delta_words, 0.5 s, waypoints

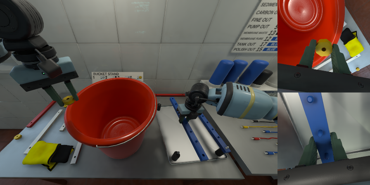R 260 465 308, 0 100 0, 100 0 9, 28. L -229 208 217, 0 100 1, -80 0 -60, 31. Base. Head 0 40. Camera 616, 0 64 77, 100 0 0

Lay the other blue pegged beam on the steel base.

R left 1 down 2 away 5 tipaway 0 close 10 L left 1 down 2 away 5 tipnear 1 close 10 B502500500
